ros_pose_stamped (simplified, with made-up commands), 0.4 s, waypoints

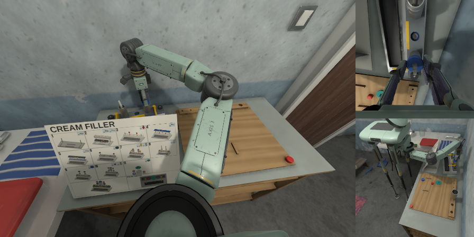R 768 97 932, 0 0 -100, 98 18 0, 39. Base. Head -7 47. Camera 233 -10 1342, 68 -9 -73, -13 -99 0
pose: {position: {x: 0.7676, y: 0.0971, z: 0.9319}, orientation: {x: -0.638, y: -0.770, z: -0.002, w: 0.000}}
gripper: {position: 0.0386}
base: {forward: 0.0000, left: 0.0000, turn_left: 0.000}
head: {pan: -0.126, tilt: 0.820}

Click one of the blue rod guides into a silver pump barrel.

pose: {position: {x: 0.7676, y: 0.0971, z: 0.9139}, orientation: {x: -0.638, y: -0.770, z: -0.001, w: 0.006}}
gripper: {position: 0.0002}
base: {forward: 0.0000, left: -0.0003, turn_left: 0.000}
head: {pan: -0.124, tilt: 0.820}
